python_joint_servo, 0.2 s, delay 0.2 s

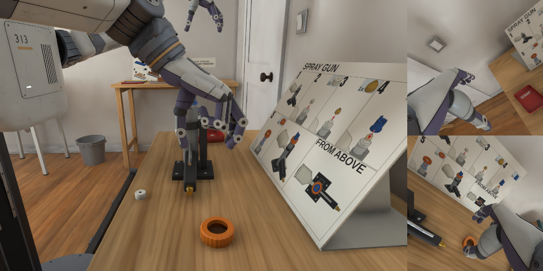R joints 106 61 -102 123 63 -71 68, 522 -226 144, 0 0 -100, 100 0 0, 62, tips 15 8 124, 24 85 125, 7 85 125, -10 40 66, -21 39 59. L joints 114 60 -74 98 84 -96 37, 537 321 378, 0 0 -100, -100 0 0, 96, tips 15 12 123, 21 -106 124, 4 -106 125, -13 -107 122, -28 -104 102. Torso joints 586. Camera 505 -605 276, 3 95 -31, 100 -3 -1
right.servo_j([1.847, 1.062, -1.786, 2.150, 1.102, -1.236, 1.190])
right.gripper.move(0.062)
right.move_thumb(0.015, 0.008, 0.124)
right.move_index(0.024, 0.085, 0.125)
right.move_middle(0.007, 0.085, 0.125)
right.move_ring(-0.010, 0.040, 0.066)
right.move_little(-0.021, 0.039, 0.059)
left.servo_j([1.994, 1.048, -1.288, 1.709, 1.474, -1.675, 0.641])
left.gripper.move(0.096)
left.move_thumb(0.015, 0.012, 0.123)
left.move_index(0.021, -0.106, 0.124)
left.move_middle(0.004, -0.106, 0.125)
left.move_ring(-0.013, -0.107, 0.122)
left.move_little(-0.028, -0.104, 0.102)
torso.move(0.586)

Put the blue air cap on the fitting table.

right.servo_j([1.957, 0.859, -1.707, 2.145, 1.244, -1.389, 1.328])
right.move_thumb(0.015, 0.008, 0.125)
right.move_index(0.023, 0.086, 0.126)
right.move_ring(-0.010, 0.041, 0.066)
right.move_little(-0.022, 0.039, 0.059)
left.servo_j([1.993, 1.050, -1.289, 1.711, 1.473, -1.673, 0.642])
